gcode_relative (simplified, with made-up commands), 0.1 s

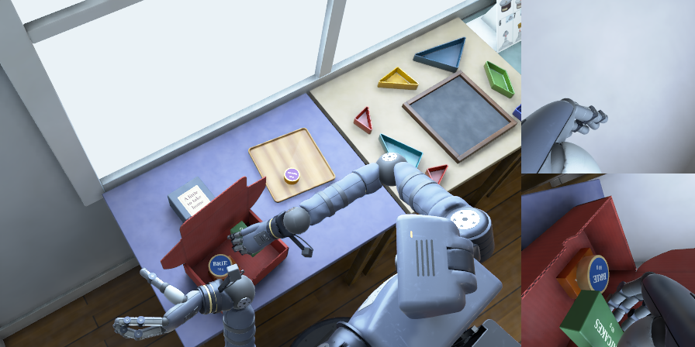R 509 58 112, 55 -10 -83, 5 100 -8, 43, tips 15 17 124, 21 75 125, 4 75 125, -13 70 122, -28 90 109. L 438 432 546, 86 48 17, 51 -83 -22, 96, tips 15 12 123, 21 -106 124, 4 -106 125, -13 -107 122, -28 -104 102. Base. Camera 63 472 1603, 34 -35 -87, -68 -74 3

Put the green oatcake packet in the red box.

T1 G91 G1 X0.5 Y-1.0 Z-16.8 A0.0 B0.0 C0.0 S27.7
